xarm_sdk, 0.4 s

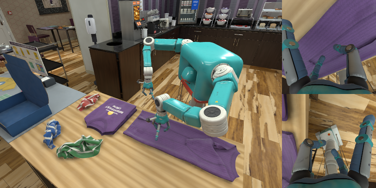R 381 -142 883, 0 0 -100, -93 -37 0, 23, tips 0 -19 121, 94 0 111, 0 17 120, -93 0 112. L 364 282 903, 0 0 -100, 89 -46 0, 34, tips 0 24 123, 96 0 108, 0 -24 123, -95 0 110. Base. Camera 539 916 1590, -8 -83 -55, -99 11 -2
right.set_servo_cartesian([381.1, -141.7, 883.1, 179.9, 0.3, -68.5])
right.set_gripper_position(153)
right.move_thumb(0.0, -19.0, 120.8)
right.move_index(93.6, 0.0, 110.9)
right.move_middle(0.0, 17.2, 119.9)
right.move_ring(-92.7, 0.0, 111.7)
left.set_servo_cartesian([364.3, 282.2, 902.7, -179.9, 0.2, 62.5])
left.set_gripper_position(232)
left.move_thumb(0.0, 23.7, 122.9)
left.move_index(96.4, 0.0, 108.2)
left.move_middle(0.0, -24.1, 123.2)
left.move_ring(-95.0, 0.0, 109.7)
base.move(0.0, 0.0, 0.0)

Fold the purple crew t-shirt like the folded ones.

right.set_servo_cartesian([392.6, -107.4, 884.5, 180.2, 0.1, -52.6])
right.set_gripper_position(230)
right.move_thumb(0.0, -23.7, 122.9)
right.move_index(95.8, 0.0, 108.7)
right.move_middle(0.0, 23.8, 123.1)
right.move_ring(-96.1, 0.0, 108.4)
left.set_servo_cartesian([401.9, 271.2, 900.0, -179.9, 0.1, 61.4])
left.set_gripper_position(233)
left.move_index(95.9, 0.0, 108.0)
left.move_middle(0.0, -23.7, 123.2)
left.move_ring(-96.3, 0.0, 108.5)
base.move(0.1, 0.0, 0.0)
